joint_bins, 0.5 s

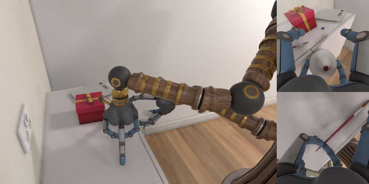R joints -37 60 74 80 123 96 -23, 782 -260 32, 2 -2 -100, -97 23 -3, 0, tips 0 -8 162, 153 0 151, 0 11 163, -137 0 165. L joints -65 24 13 80 -22 -41 145, 626 -443 35, 69 -58 -43, -32 -78 54, 157, tips 0 88 179, 88 0 179, 0 -88 179, -89 0 179. Torso joints 321. Camera 927 393 647, -28 -81 -51, -95 33 -1

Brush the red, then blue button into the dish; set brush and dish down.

139 125 126 132 144 117 99 0 128 128 128 128 128 128 128 128 128 128 128 128 124 148 129 102 123 127 138 186 128 128 128 128 128 128 128 128 128 128 128 128 128
